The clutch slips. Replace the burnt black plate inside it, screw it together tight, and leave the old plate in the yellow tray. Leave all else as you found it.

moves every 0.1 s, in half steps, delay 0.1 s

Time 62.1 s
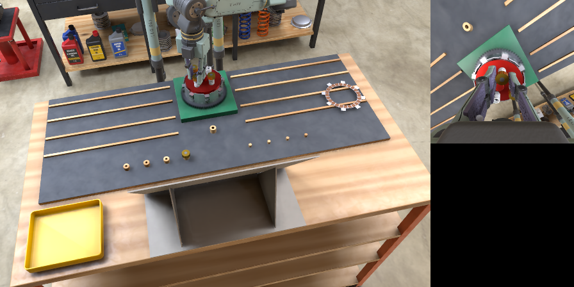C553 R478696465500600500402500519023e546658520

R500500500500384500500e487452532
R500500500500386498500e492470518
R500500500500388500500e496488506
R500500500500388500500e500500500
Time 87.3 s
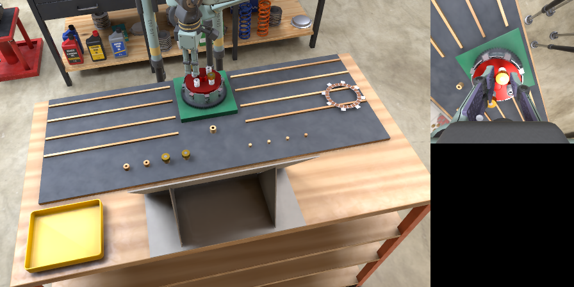C553 R476696477500600500532500595030e547653530

R500500500498622500500e504524482
R500500502500622500500e500504496
R500502500500626498500e498500496
R500500498500624500500e500502496
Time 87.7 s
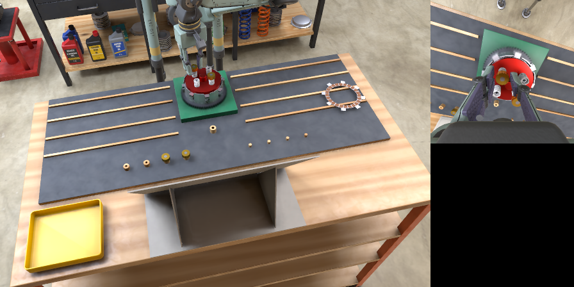C553 R476696477500600500597500525030e548661524

R500500500500626500500e500496504
R500500500500626500500e500496504
R500500500500626500500e500500500
R500500500500626500500e500504496
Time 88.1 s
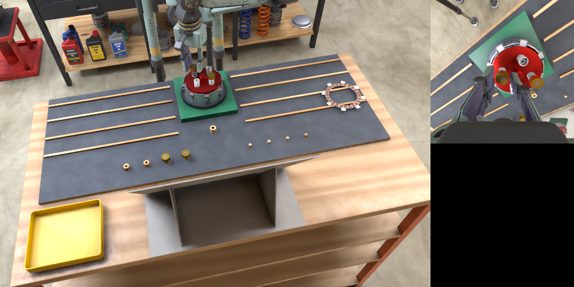C553 R476696477500600500580500440030e548661524

R500500500500624500500e500502498
R500500500500622500500e500500500
R500500500500622500500e500500500
R500500500500626500500e500496504
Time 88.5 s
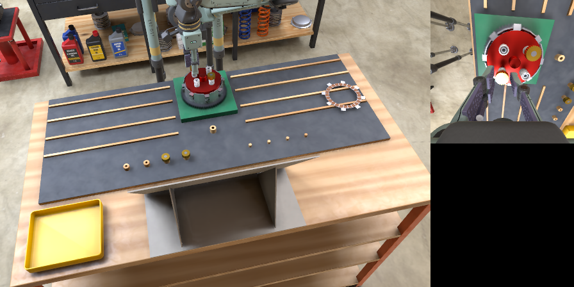C553 R476696477500600500504500400030e548661523

R500500500500626500500e500494506
R500500500500626500500e500496504
R500500500500624500500e500502498
R500500500500622500500e500504496
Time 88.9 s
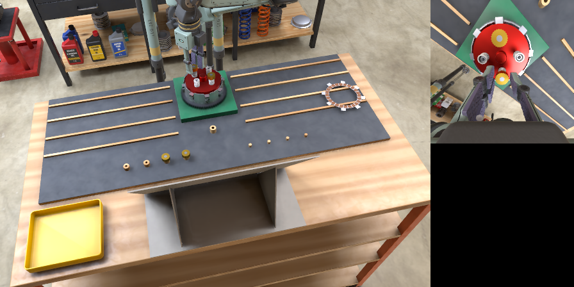C553 R476696477500600500431500427030e548661524

R500500500500622500500e500504496
R500500500500624500500e500504496
R500500500500626500500e500504496
R500500500500616500482e500512490
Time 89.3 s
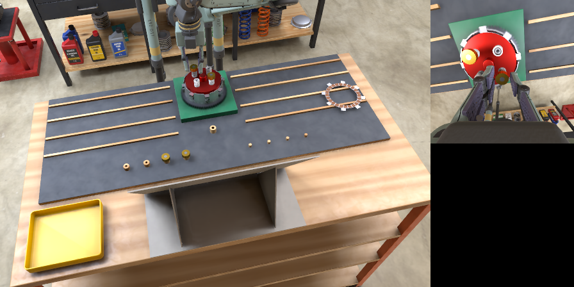C553 R476696477500600500402500518030e549662523

R500500500500582500500e500512490
R500500500500538500500
hold
hold
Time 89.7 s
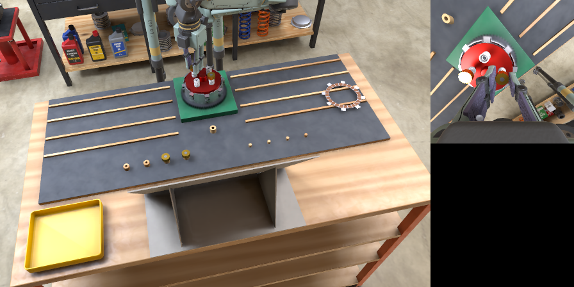C553 R476696477500600500416500553023e549664522

R500500500500500500500
hold
R500500500500492500500
R500500500500450500500
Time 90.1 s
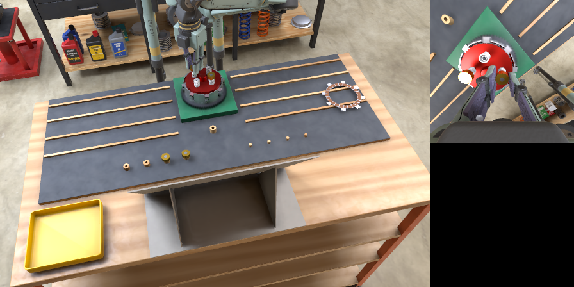C553 R476696477500600500415500553023e549664521

R500500500500404500500e489436548
R500500500500382500500
R500500500500376500500e483444544
R500500500500376500500e492476520
